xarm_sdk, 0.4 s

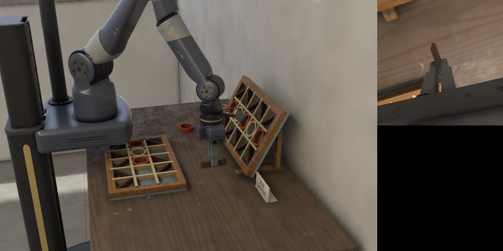R 385 -296 97, 1 -12 -99, 1 -99 12, 7. Base. Camera 55 -1468 755, 20 89 -41, 97 -22 -2
arm.set_servo_cartesian([385.3, -295.7, 97.3, 173.3, -0.3, 0.9])
arm.set_gripper_position(53)
base.move(0.0, 0.0, 0.0)

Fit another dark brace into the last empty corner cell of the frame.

arm.set_servo_cartesian([310.0, -256.8, 88.3, 177.3, 0.0, -26.5])
arm.set_gripper_position(0)
